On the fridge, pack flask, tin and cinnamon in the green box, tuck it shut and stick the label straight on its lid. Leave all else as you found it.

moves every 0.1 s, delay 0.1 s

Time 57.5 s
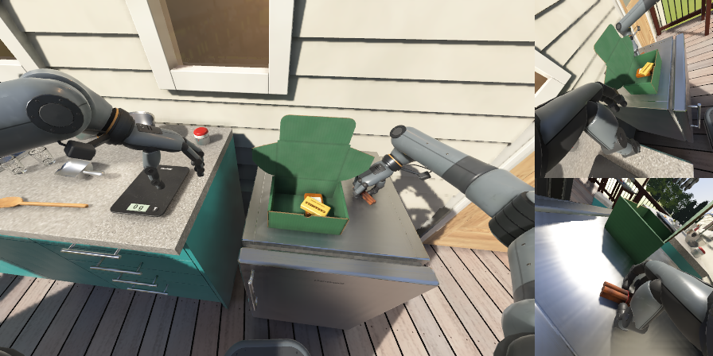C545 R595636362500600500402500482012t518526607i526566608m506544572r487540564e611565286 L453575327501600498417499444070t517497624i527410625m506410625r484410621e379530245 E499545

Ri500497499m500500497r500500497
Rm500500497r500500497
R500499500i500496499m500500497r500500497
R500496500
R500493500m500500497r500501497
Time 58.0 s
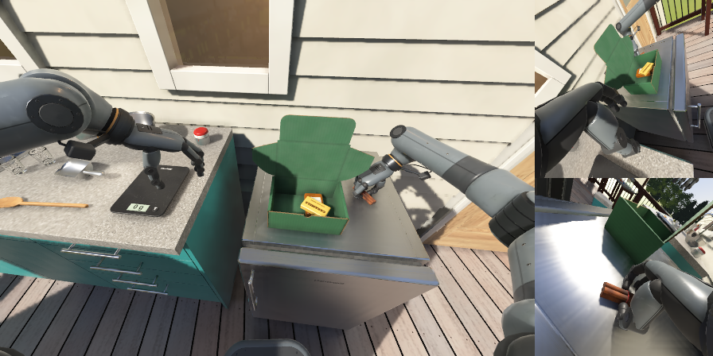C545 R595636362500600500402500482012t517527607i526566608m506544568r487540560e611565286 L453575327501600498417499444070t517497624i527410625m506410625r484410621e379530245 E499545

R500489500
R500486499t501504499m500500497
R500483500m500501498r500501499
R501483500i500496499
R500489500r500502499
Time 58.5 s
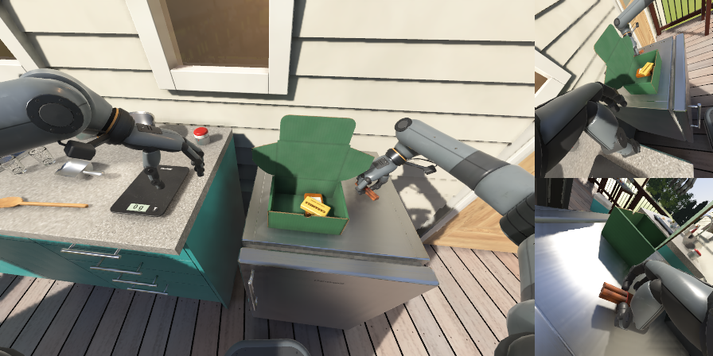C545 R595628362500600501402500482011t517528607i526565608m506545564r487542557e613562285 L453575327501600498417499444070t517497624i527410625m506410625r484410621e379530245 E499545

hold
hold
hold
R509489488500506500500
R517478476501511501500
R520470466502514500500
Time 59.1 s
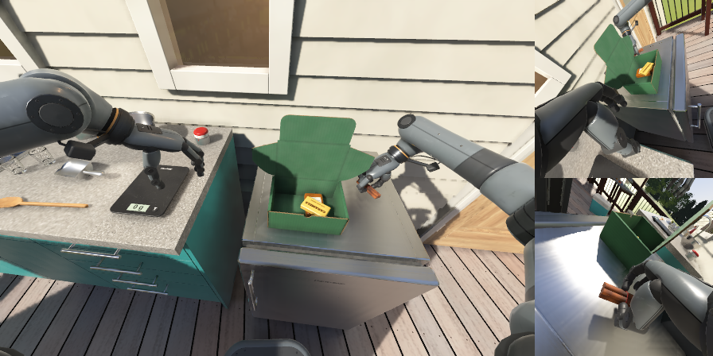C545 R596626360500600500401500486011t517527607i526565608m506545564r486543556e615560282 L453575327501600498417499444070t517497624i527410625m506410625r484410621e379530244 E499545

R517468464501515500500
R511465463500516499500e519458451
R504464464499517498500
R491464465498517497500
R479466466496515496500
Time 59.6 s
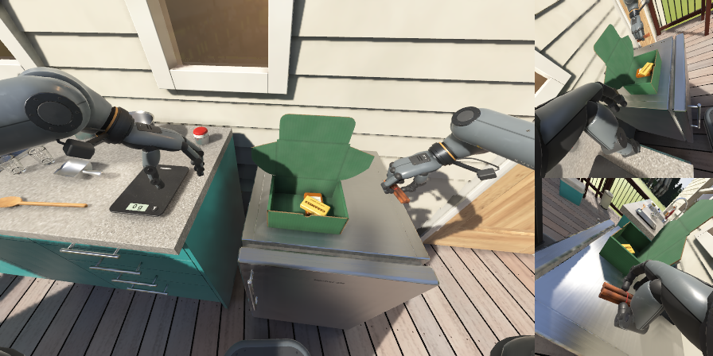C545 R603608342503600502401503514011t517527607i526565608m506545564r486543556e627540256 L453575327501600498417499444070t517497624i527410625m506410625r484410621e379530245 E499545

R468470471495514495500
R460475479495514495500
R453482486495513496500
R450487491495511497500
R447492494496511498500
